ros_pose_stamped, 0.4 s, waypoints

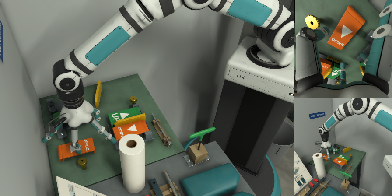R 567 -429 59, 0 0 -100, -85 -53 0, 111, tips 0 -64 147, 113 -37 129, 37 51 147, -37 51 147, -110 -36 132. Base. Camera 918 59 754, -61 -40 -69, -54 84 0
pose: {position: {x: 0.5665, y: -0.4292, z: 0.0586}, orientation: {x: 0.874, y: -0.485, z: -0.001, w: 0.000}}
gripper: {position: 0.1114}
thumb: {thumb_x: 0.0000, thumb_y: -0.0642, thumb_z: 0.1467}
index: {index_x: 0.1127, index_y: -0.0368, index_z: 0.1293}
middle: {middle_x: 0.0372, middle_y: 0.0513, middle_z: 0.1466}
ring: {ring_x: -0.0373, ring_y: 0.0514, ring_z: 0.1468}
little: {little_x: -0.1104, little_y: -0.0357, little_z: 0.1315}
base: {forward: 0.0000, left: 0.0000, turn_left: 0.000}

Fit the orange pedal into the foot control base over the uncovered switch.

pose: {position: {x: 0.5675, y: -0.4311, z: 0.0207}, orientation: {x: 0.874, y: -0.485, z: -0.001, w: 0.000}}
gripper: {position: 0.1124}
thumb: {thumb_x: 0.0000, thumb_y: -0.0646, thumb_z: 0.1467}
index: {index_x: 0.1120, index_y: -0.0367, index_z: 0.1297}
middle: {middle_x: 0.0370, middle_y: 0.0511, middle_z: 0.1465}
ring: {ring_x: -0.0375, ring_y: 0.0517, ring_z: 0.1468}
little: {little_x: -0.1138, little_y: -0.0367, little_z: 0.1280}
